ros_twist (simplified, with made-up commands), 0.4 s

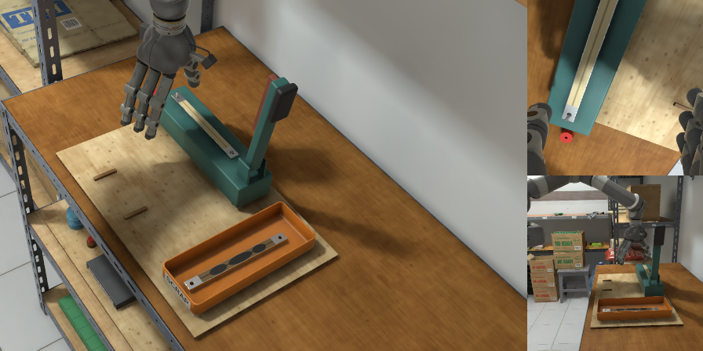R 600 -155 135, 0 0 -100, -98 18 0, 152, tips 0 -89 177, 30 92 178, 0 89 179, -30 92 177. Base. Camera -392 -663 1086, 67 19 -72, 38 -92 11

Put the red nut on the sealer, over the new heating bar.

twist: {linear: {x: 0.019, y: 0.014, z: 0.000}, angular: {x: 0.00, y: 0.00, z: 0.34}}
gripper: {position: 0.137}
thumb: {thumb_x: 0.000, thumb_y: 0.029, thumb_z: 0.000}
index: {index_x: 0.000, index_y: -0.032, index_z: 0.000}
middle: {middle_x: 0.000, middle_y: -0.031, middle_z: 0.001}
ring: {ring_x: 0.000, ring_y: -0.033, ring_z: 0.002}
cmd_vel: {linear: {x: 0.000, y: 0.000}, angular: {z: 0.000}}
